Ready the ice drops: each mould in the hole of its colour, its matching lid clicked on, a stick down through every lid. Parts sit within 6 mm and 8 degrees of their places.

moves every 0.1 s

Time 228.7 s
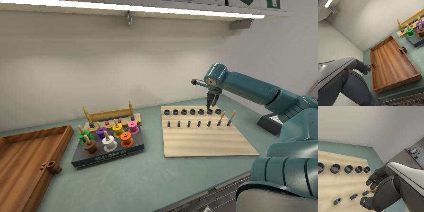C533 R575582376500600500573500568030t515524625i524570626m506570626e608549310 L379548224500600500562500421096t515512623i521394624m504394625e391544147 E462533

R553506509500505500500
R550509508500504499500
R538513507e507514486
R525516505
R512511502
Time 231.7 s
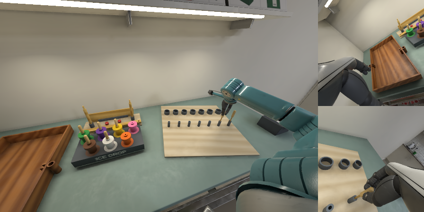C533 R599598380500600500576500565005t515536624i524556626m506555625e614558299 L379548224500600500562500421096t515512623i521394624m504394625e391544147 E462533

hold
R500489500
R500477500e498501503
R499471500
R497471499
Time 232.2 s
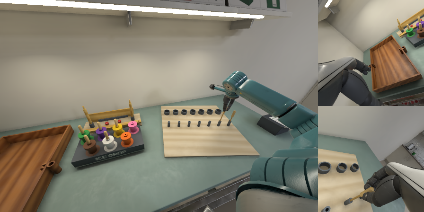C533 R598590380500600500576500565005t515536624i524556626m506555625e614558301 L379548224500600500562500421096t515512623i521394624m504394625e391544147 E462533

R486471496
R471471492500498500500
R458475488500494500500
R451480486499491500500
R448485485499489500500
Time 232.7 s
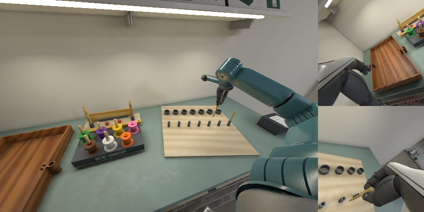C533 R582576375500600500571499570005t515536624i524556626m506555625e611552306 L379548224500600500562500421096t515512623i521394624m504394625e391544147 E462533

R446488485500488501500
R446490484499486501500
R445491484499485500500
R445492484500484500500
R445494484500483501500
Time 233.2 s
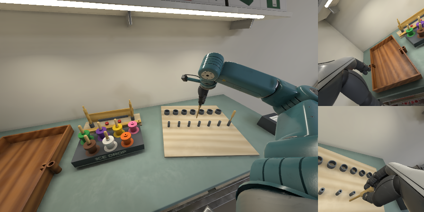C533 R551570366501600501548499587005t515536624i524556626m506555625e604543315 L379548224500600500562500421096t515512623i521394624m504394625e391544147 E462533

R445494484499483501500e479478517
R445494485499483501500e477476517
R445494485500482501500e475475516
R446495484500482500500
R446495484500482500500
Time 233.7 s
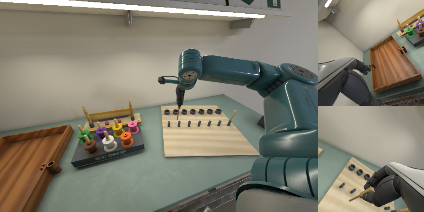C533 R522567357501600500518499598005t515536624i524556626m506555625e591530324 L379548224500600500562500421096t515512623i521394624m504394625e391544147 E462533

R445496484499483501500
R445496484499483501500
R445496485500484501500e463481511
R446496485500485501500e460480508
R445496484500485501500
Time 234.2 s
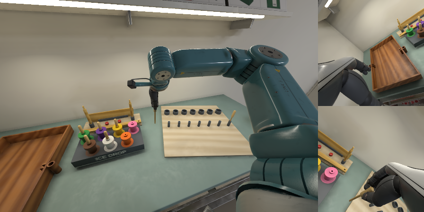C533 R492565349501600500489500599005t515536624i524556626m506555625e571519331 L379548224500600500562500421096t515512623i521394624m504394625e391544147 E462533

R445498484500486501500
R446499485500488501500
R447499485500490501500
R449501485500492500500
R459504488e461494496
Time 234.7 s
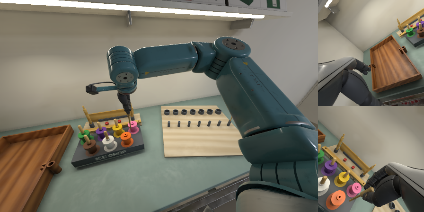C533 R465565341501600500470500595005t515536624i524556626m506555625e546515332 L379548224500600500562500421096t515512623i521394624m504394625e391544147 E462533

R472507492
R486505496
R496502499500500501500
hold
hold
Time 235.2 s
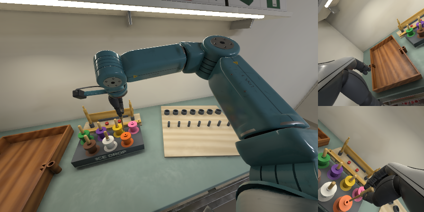C533 R459567339500600500470500595005t515536624i524556626m506555625e538514331 L379548224500600500562500421096t515512623i521394624m504394625e391544147 E462533

R499507500502500500500
R499513499503500499500
R499515499503500499500
R500514500
R500514500
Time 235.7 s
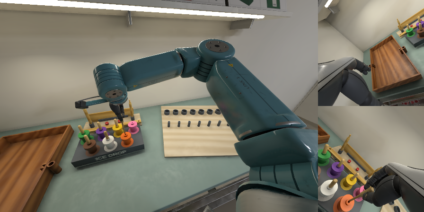C533 R459573339501600504470497595005t515536624i524556626m506555625e537516332 L379548224500600500562500421096t515512623i521394624m504394625e391544147 E462533

R500513500
R500509500
hold
hold
hold
R501509500
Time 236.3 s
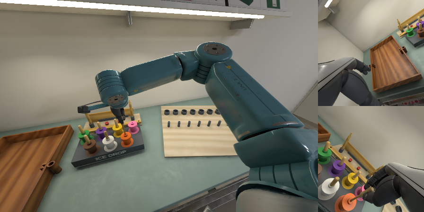C533 R459576339501600504470497595005t515536624i524556626m506555625e536518332 L379548224500600500562500421096t515512623i521394624m504394625e391544147 E462533

R501519500
R501526500
R500528500
R500525500
R500520500
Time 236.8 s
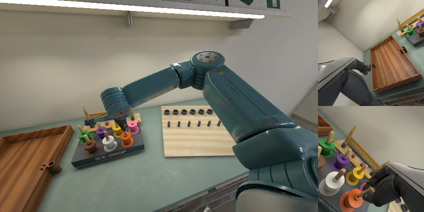C533 R459589339501600504470497595005t515536624i524556626m506555625e535523334 L379548224500600500562500421096t515512623i521394624m504394625e391544147 E462533

R500514500
R500508500
R500504499
hold
hold
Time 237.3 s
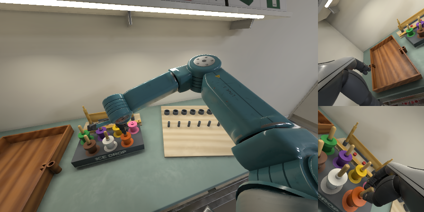C533 R459593339501600504470497595004t515536624i524556626m506555625e534526334 L379548224500600500562500421096t515512623i521394624m504394625e391544147 E462533

hold
R500500501t501503499i499498499m500498499
R500499501t501500500i500500501m500499500
R500499500t500499500i500501500m500501500
Rt500499500i500501500m500502500
Rt499498500i500502499m500503500
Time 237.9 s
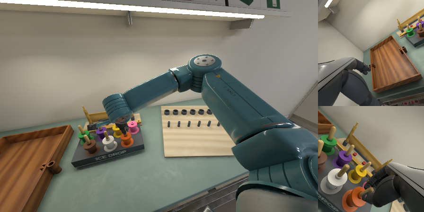C533 R459592339501600504470497595008t515534625i524558626m506557626e534525334 L379548224500600500562500421096t515512623i521394624m504394625e391544147 E462533

Rt500497500i500503500m500503500
Rt500492500i500509500m500509500
Rt500491500i500511500m500512500
Rm500509500
Ri500504500
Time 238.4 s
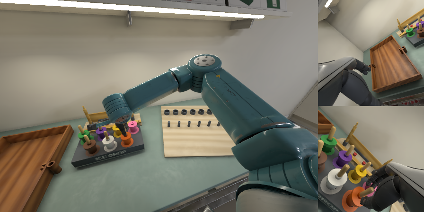C533 R459592339501600504470497595028t515525625i524569626m506569626e534525334 L379548224500600500562500421096t515512623i521394624m504394625e391544147 E462533

hold
R500497500
R500486500
R501472501
R506463502
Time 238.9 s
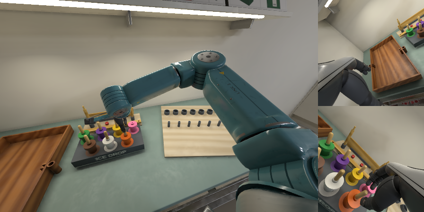C533 R460584339501600504470497595030t515524625i524570626m506570626e535523334 L379548224500600500562500421096t515512623i521394624m504394625e391544147 E462533

R514461504500501499500e518478495
R529470508499504499500
R543482511499507500500
R551494513500510500500
R554501514500511500500
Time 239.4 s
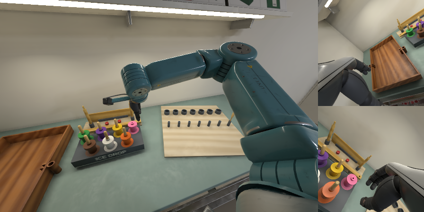C533 R479573344501600503481497598030t515524625i524570626m506570626e552517333 L379548224500600500562500421096t515512623i521394624m504394625e391544147 E462533

R554504515500512500500
R554504515500513500500
R554504515500514500500
R554504514499515499500e542515490
R553504514499516499500e540516488
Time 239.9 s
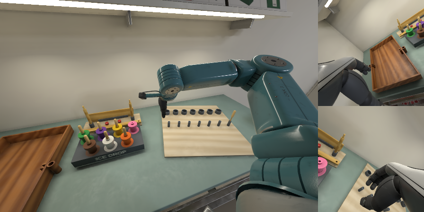C533 R505575351501600502503498600030t515524625i524570626m506570626e577525330 L379548224500600500562500421096t515512623i521394624m504394625e391544147 E462533

R553504514500516500500e538517485
R554505515500517500500
R554504514500517500500
R554504514500517500500
R553504515500517500500
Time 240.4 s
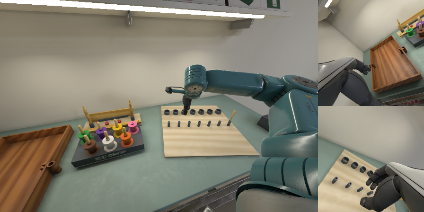C533 R537578360500600501536499593030t515524625i524570626m506570626e597537321 L379548224500600500562500421096t515512623i521394624m504394625e391544147 E462533

R553504515500517499500
R554504514500516499500
R554504514500516500500
R554504514500516500500
R554504514500516500500e512519482
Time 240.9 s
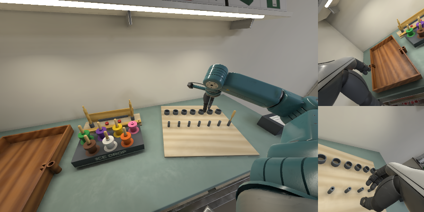C533 R565580368500600500562500578030t515524625i524570626m506570626e608549310 L379548224500600500562500421096t515512623i521394624m504394625e391544147 E462533

R553504515500515500500e509519485
R553504515500514499500
R554504514500513499500
R554504514500512500500
R554504515500511500500
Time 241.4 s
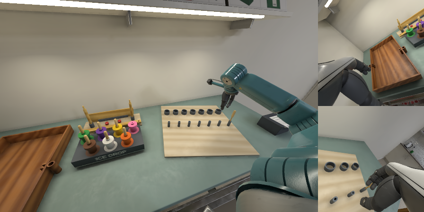C533 R591582374499600499578501563030t515524625i524570626m506570626e613556302 L379548224500600500562500421096t515512623i521394624m504394625e391544147 E462533

R553505515501509499500
R549508514501507499500
R538512511501504499500
R526515508
R513511504
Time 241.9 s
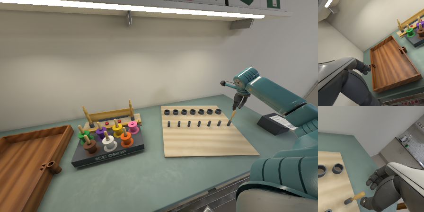C533 R615588381500600499584500554030t515524625i524570626m506570626e615556299 L379548224500600500562500421096t515512623i521394624m504394625e391544147 E462533

hold
hold
hold
hold
hold
R500507500t500507500i500494500m500494500
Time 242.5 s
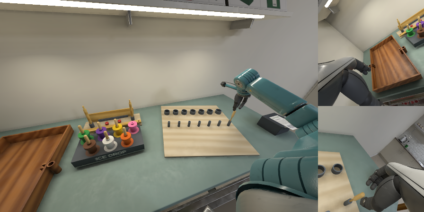C533 R615588381500600500584500554030t515524625i524570626m506570626e615556299 L379548224500600500562500421096t515512623i521394624m504394625e391544147 E462533

R500514500
R500518500t500506500i500494500m500494500
R500516500t500505500i500494500m500494500e500504499
R500514500t500505500i500494500m500494500e500507497
R500511500t500505500i500493500m500494500e500505498
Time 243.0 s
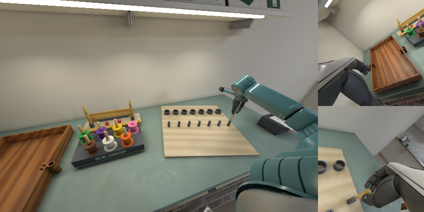C533 R615596381500600500584500554012t515533625i524560626m506560626e615558298 L379548224500600500562500421096t515512623i521394624m504394625e391544147 E462533

R500507500t500505500i500493500m500494500e500502499
Rt500505500i500493500m500494500e500500500
R500500500t500503499i499498499m500498499
Rt501508497i499497498m500498498
Rt501512496i499496498m500496497
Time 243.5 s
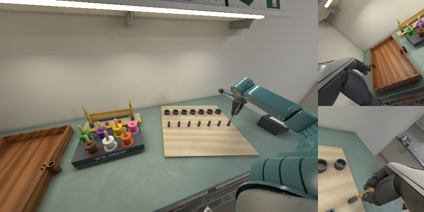C533 R615598381500600500584500554005t515535625i524556626m506556626e615559297 L379548224500600500562500421096t515512623i521394624m504394625e391544147 E462533

Rt501512496i499495498
hold
hold
Rt501510497
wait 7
R500489500
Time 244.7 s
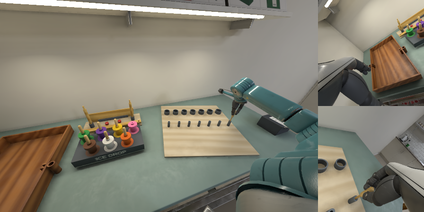C533 R615598381500600500584500554004t516537624i524556626m507556626e615559297 L379548224500600500562500421096t515512623i521394624m504394625e391544147 E462533

R500477500
R499472500
R497472499
R487472498
R473472497500498500500
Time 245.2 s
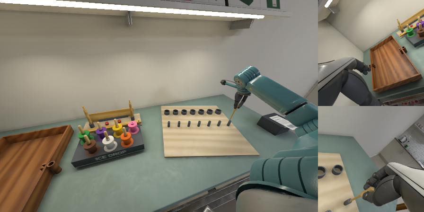C533 R612584380500600500584500554004t516537624i524556626m507556626e614555300 L379548224500600500562500421096t515512623i521394624m504394625e391544147 E462533

R460476495500495500500e494493512
R451480494499492500500e493493513
R447485493499490500500e492492514
R446488493500489500500
R445490493500488501500
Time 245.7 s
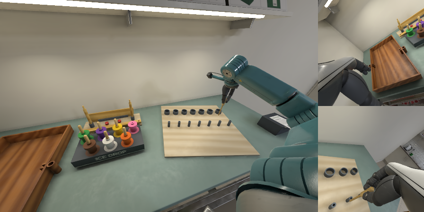C533 R588574377501600501575499566004t516537624i524556626m507556626e611551306 L379548224500600500562500421096t515512623i521394624m504394625e391544147 E462533

R445491493499487501500
R445492493499486500500
R445493493500485500500
R445494493500484501500
R445494492499484501500
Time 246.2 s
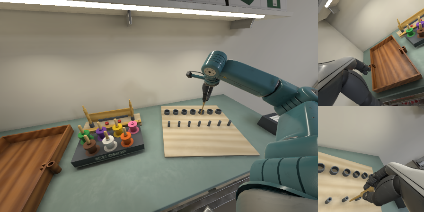C533 R561570374501600501558499581004t516537624i524556626m507556626e604543315 L379548224500600500562500421096t515512623i521394624m504394625e391544147 E462533

R445494492499484501500e478480518
R445495493500484501500e477478516
R445495493500484500500
R445496493500484500500
R445496493500484501500
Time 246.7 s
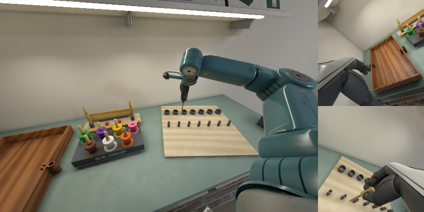C533 R529567369501600500529500596004t516537624i524556626m507556626e590532325 L379548224500600500562500421096t515512623i521394624m504394625e391544147 E462533

R445496493500484501500
R445496493500484501500
R445496493500485500500e465482511
R445496493500486501500
R445496492500487501500
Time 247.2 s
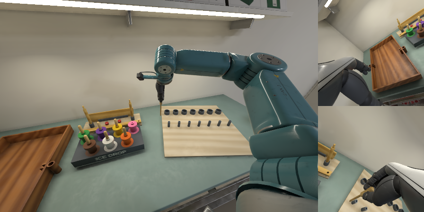C533 R499565365501600500502500600004t516537624i524556626m507556626e572523332 L379548224500600500562500421096t515512623i521394624m504394625e391544147 E462533

R445498492500488501500
R445499493500490500500
R446500493500491500500
R449502493500493501500
R459504495
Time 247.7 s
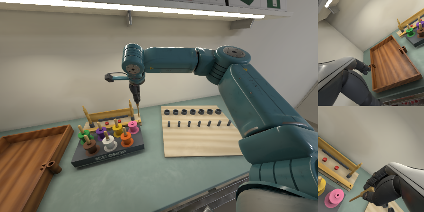C533 R471565361501600499484501599004t516537624i524556626m507556626e548520334 L379548224500600500562500421096t515512623i521394624m504394625e391544147 E462533

R472506496
R486505498
hold
hold
hold
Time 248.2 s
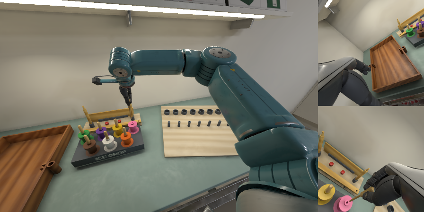C533 R463567360500600500483500599004t516537624i524556626m507556626e541520334 L379548224500600500562500421096t515512623i521394624m504394625e391544147 E462533

R500507499503499499500
R500514498504499499500
R500516499503500499500
R500514500
R500514500e499501500
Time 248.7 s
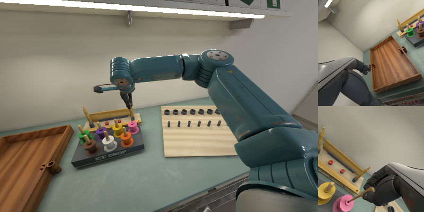C533 R463572360501600504483496598004t516537624i524556626m507556626e540522334 L379548224500600500562500421096t515512623i521394624m504394625e391544147 E462533

R500513500e500502501
R500508500
hold
hold
hold
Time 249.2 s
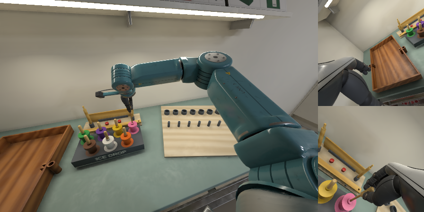C533 R463576360501600504483496598004t516537624i524556626m507556626e540523335 L379548224500600500562500421096t515512623i521394624m504394625e391544147 E462533

R500509499
R500519499
R500527500
R500527500
R500525500
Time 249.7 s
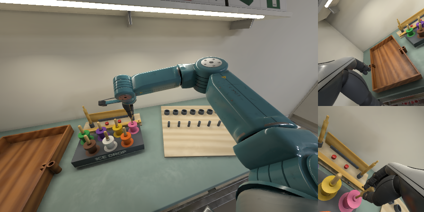C533 R463586360501600504483496598004t516537624i524556626m507556626e540528336 L379548224500600500562500421096t515512623i521394624m504394625e391544147 E462533

R500520500
R500513500
R500508500
R500504500
hold
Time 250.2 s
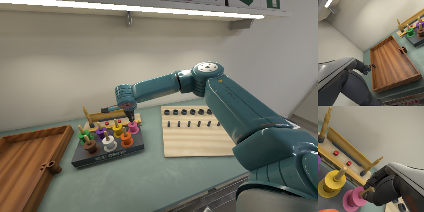C533 R463593360501600504483496598004t516537624i524556626m507556626e539531337 L379548224500600500562500421096t515512623i521394624m504394625e391544147 E462533

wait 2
R500499500t501508498i499496499m500496499
Rt500503499i500499499m500499499
Rt500499500i500501500m500501500
R500499500t500499500i500501500
Rt500498500i500502500m500502500
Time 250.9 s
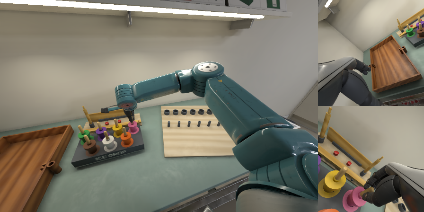C533 R463592360501600504483496598007t515535625i525557626m507558626e539531337 L379548224500600500562500421096t515512623i521394624m504394625e391544147 E462533

Rt500498500i500502500m500502500
Rt500495500i500507500m500506500
Rt500490500i499511500m500510500
Ri499510500m500510500
hold
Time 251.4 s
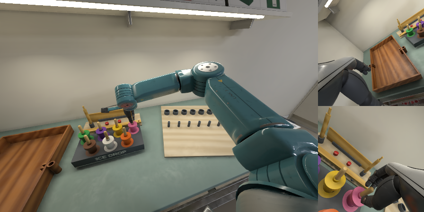C533 R463592360501600504483496598026t515526625i524568626m507568626e539531336 L379548224500600500562500421096t515512623i521394624m504394625e391544147 E462533

R500491500
R500478500
R500466500
R500460500
R500455500
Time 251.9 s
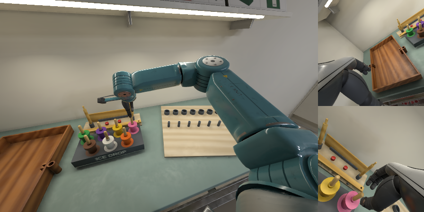C533 R463580360501600504483496598031t515524625i524570626m507570626e540525335 L379548224500600500562500421096t515512623i521394624m504394625e391544147 E462533

R500452500
R499456500
R500464500e499482493
R500477500
hold
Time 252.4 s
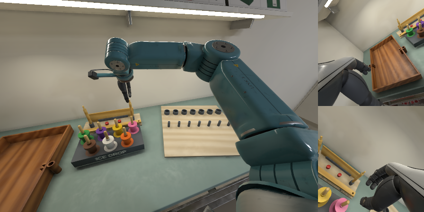C533 R463560360501600504483496598031t515524625i524570626m507570626e540516332 L379548224500600500562500421096t515512623i521394624m504394625e391544147 E462533

hold
R500500500
hold
hold
hold
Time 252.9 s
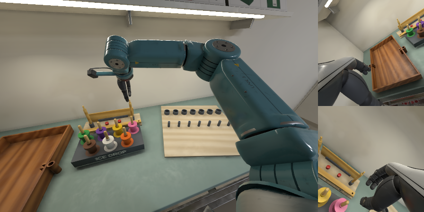C533 R463559360501600504483496598031t515524625i524570626m507570626e540516332 L379548224500600500562500421096t515512623i521394624m504394625e391544147 E462533

hold
hold
hold
hold
hold
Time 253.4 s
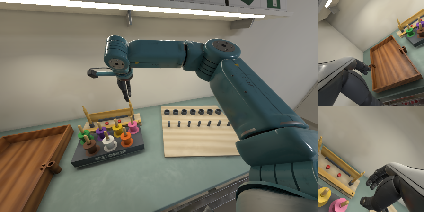C533 R463559360501600504483496598031t515524625i524570626m507570626e540516332 L379548224500600500562500421096t515512623i521394624m504394625e391544147 E462533

done
